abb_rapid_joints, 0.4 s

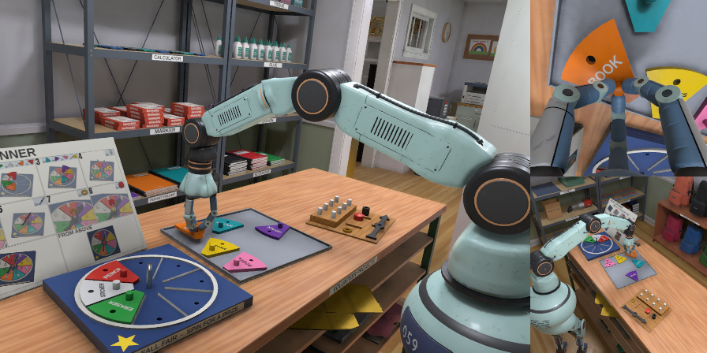R joints 47 62 53 5 61 -164, 446 -497 43, 0 0 -100, -41 91 0, 9, tips 0 -13 146, 11 6 146, -11 6 146. Torso joints 306. Base. Camera 570 582 502, -26 -93 -27, -97 24 10
MoveAbsJ [47.2,62.2,53.4,4.9,60.6,-163.9], vmax, fine, tool0;
g_MoveTo 8.9;
Set_thumb [0.0,-12.5,145.5];
Set_index [11.0,6.3,145.6];
Set_middle [-10.7,5.8,145.8];
Set_torso [305.5];
Set_base [0.0,0.0,0.0];

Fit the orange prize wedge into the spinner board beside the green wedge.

MoveAbsJ [45.1,57.8,59.4,4.8,58.7,-148.0], vmax, fine, tool0;
g_MoveTo 0.0;
Set_thumb [0.0,-4.6,141.8];
Set_index [-0.9,-0.1,138.4];
Set_middle [1.4,-0.5,138.6];
